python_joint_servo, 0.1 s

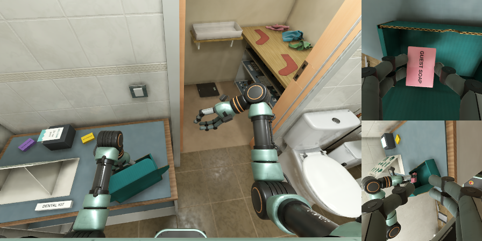R joints 24 3 93 56 -107 111, 525 -81 307, 0 75 -66, -1 -66 -75, 21, tips 0 -19 146, 12 18 147, -12 19 147. L joints 2 2 99 1 -110 121, 388 256 104, -17 3 -98, 50 -86 -11, 37, tips 0 26 146, 12 -28 147, -12 -29 147. Torso joints 919. Base. Head 0 52. Camera 129 0 833, 61 0 -79, 0 -100 0
right.servo_j([0.414, 0.059, 1.621, 0.969, -1.864, 1.938])
right.gripper.move(0.021)
right.move_thumb(0.000, -0.019, 0.146)
right.move_index(0.012, 0.018, 0.147)
right.move_middle(-0.012, 0.019, 0.147)
left.servo_j([0.031, 0.042, 1.720, 0.016, -1.921, 2.104])
left.gripper.move(0.037)
left.move_thumb(0.000, 0.026, 0.146)
left.move_index(0.012, -0.028, 0.147)
left.move_middle(-0.012, -0.029, 0.147)
torso.move(0.919)
base.move(0.000, 0.000, 0.000)
head.move(-0.002, 0.908)

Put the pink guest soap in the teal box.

right.servo_j([0.413, 0.060, 1.622, 0.970, -1.864, 1.938])
right.move_thumb(0.000, -0.020, 0.146)
right.move_index(0.012, 0.019, 0.147)
left.servo_j([0.030, 0.043, 1.718, 0.017, -1.918, 2.103])
left.gripper.move(0.023)
left.move_thumb(0.000, 0.016, 0.143)
left.move_index(0.012, -0.018, 0.145)
left.move_middle(-0.012, -0.022, 0.145)
